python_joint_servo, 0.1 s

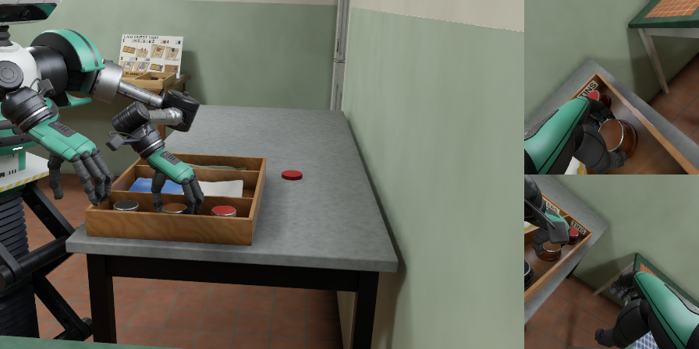R joints 104 74 -87 138 70 -69 50, 421 -160 990, 1 1 -100, 94 33 1, 63, tips 15 8 125, 21 86 126, 3 86 125, -12 86 122, -27 88 109. L joints 69 38 -73 123 32 -96 83, 464 67 879, 0 -1 -100, -99 -16 0, 49, tips 14 -13 124, 21 -78 125, 4 -77 125, -12 -71 121, -27 -74 110. Torso joints 225. Base. Camera 1070 -822 1325, -39 86 -32, 91 42 3
right.servo_j([1.818, 1.289, -1.518, 2.417, 1.216, -1.197, 0.872])
right.gripper.move(0.063)
right.move_thumb(0.015, 0.008, 0.125)
right.move_index(0.021, 0.086, 0.126)
right.move_middle(0.003, 0.086, 0.125)
right.move_ring(-0.012, 0.086, 0.122)
right.move_little(-0.027, 0.088, 0.109)
left.servo_j([1.197, 0.672, -1.276, 2.144, 0.554, -1.682, 1.443])
left.gripper.move(0.049)
left.move_thumb(0.014, -0.013, 0.124)
left.move_index(0.021, -0.078, 0.125)
left.move_middle(0.004, -0.077, 0.125)
left.move_ring(-0.012, -0.071, 0.121)
left.move_little(-0.027, -0.074, 0.110)
torso.move(0.225)
base.move(0.000, 0.000, 0.000)

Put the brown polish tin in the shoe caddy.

right.move_thumb(0.015, 0.007, 0.125)
right.move_ring(-0.012, 0.085, 0.122)
right.move_little(-0.027, 0.087, 0.109)
left.servo_j([1.199, 0.670, -1.271, 2.144, 0.562, -1.688, 1.440])
left.gripper.move(0.035)
left.move_thumb(0.016, -0.030, 0.122)
left.move_index(0.020, -0.068, 0.124)
left.move_middle(0.004, -0.071, 0.124)
left.move_ring(-0.013, -0.071, 0.121)
base.move(0.000, 0.000, -0.001)
